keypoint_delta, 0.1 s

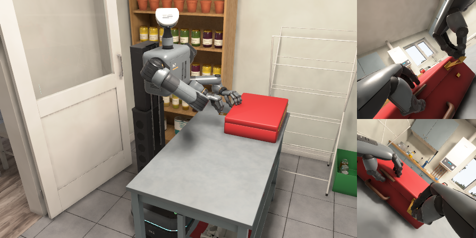R 252 828 1818, 29 95 -10, 91 -31 -28, 0, tips 16 42 123, 24 52 125, 6 52 124, -13 52 121. L 371 840 1919, 40 70 -59, -38 71 59, 39, tips 17 -19 123, 26 -75 125, 6 -75 124, -15 -75 121. Base. Camera 1748, -1 44 90, 100 2 0

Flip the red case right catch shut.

R496511501505498500505498500t504528486i499483492m500492496r499501500 L500507501502492494492515512t500500500i500501499m500520493r500500500 B500500500
